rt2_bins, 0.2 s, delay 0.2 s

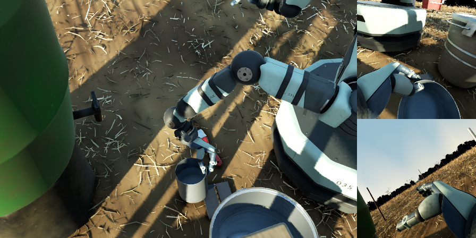R 543 -96 466, 62 78 4, 75 -61 26, 81, tips 13 -10 103, 18 89 104, 3 90 105, -11 90 102. L 395 360 134, -36 67 -64, 74 63 24, 0, tips 10 -34 104, 17 -42 104, 5 -46 105, -10 -50 102. Camera 246 921 1194, 24 -54 -81, -90 -43 2

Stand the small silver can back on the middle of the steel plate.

0 128 128 128 128 128 128 0 128 128 128 128 128 128 128 128 128 128 128 128 128 128 128 128 128 128 254 129 128 128 128 128 128 128 128 128 128 128 127
